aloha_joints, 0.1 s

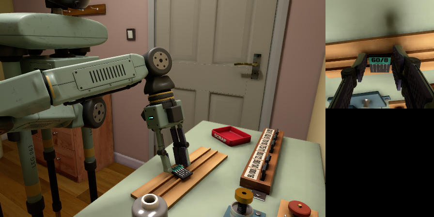R joints 85 104 -62 135 -79 96 -100, 582 -100 942, 29 -14 -94, 44 90 0, 40. Torso joints 581. Base. Camera 734 -570 1226, -35 89 -29, 93 37 1
[1.480, 1.811, -1.080, 2.361, -1.381, 1.673, -1.747, 0.33, 0.581, 0.000, 0.000, 0.000]

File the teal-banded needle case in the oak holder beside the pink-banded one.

[1.481, 1.808, -1.088, 2.366, -1.388, 1.669, -1.745, 0.33, 0.581, 0.000, 0.000, 0.000]
